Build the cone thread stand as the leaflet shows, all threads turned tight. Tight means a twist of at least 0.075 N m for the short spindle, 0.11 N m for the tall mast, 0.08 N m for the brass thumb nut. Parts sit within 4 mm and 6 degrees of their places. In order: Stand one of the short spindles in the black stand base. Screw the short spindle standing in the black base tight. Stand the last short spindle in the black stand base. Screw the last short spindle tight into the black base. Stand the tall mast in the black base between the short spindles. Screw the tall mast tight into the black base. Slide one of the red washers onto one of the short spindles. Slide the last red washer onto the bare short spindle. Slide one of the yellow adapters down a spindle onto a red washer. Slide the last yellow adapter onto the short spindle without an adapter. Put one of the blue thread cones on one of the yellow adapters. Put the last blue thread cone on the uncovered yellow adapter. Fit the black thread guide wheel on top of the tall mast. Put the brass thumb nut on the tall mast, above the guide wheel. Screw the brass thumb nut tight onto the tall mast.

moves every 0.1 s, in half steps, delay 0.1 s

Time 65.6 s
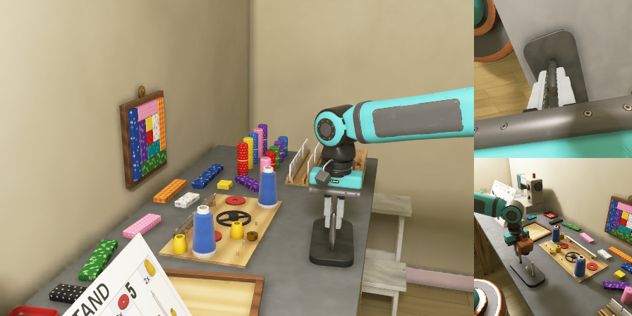C518 R555625506500600500408500540013

R501500502500636500500
R501500502500636500500
R502500501500636500500
R502500501500634500500
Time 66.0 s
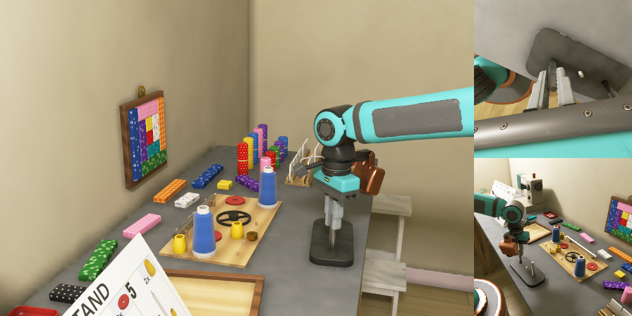C518 R555625506500600500457500590013

R502500500500634500500
R502500500500634500500
R502500500500614500500
R502500499500572500500
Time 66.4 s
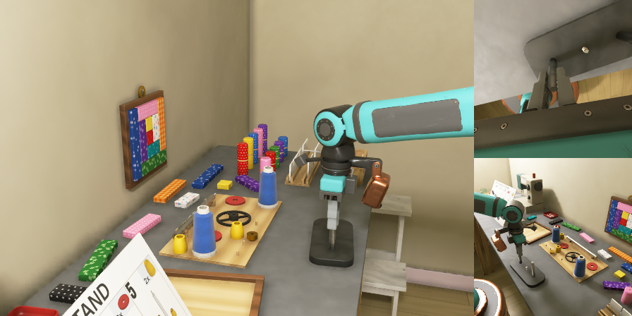C518 R555625506500600500545500590013

R502500499500532500500
hold
hold
hold
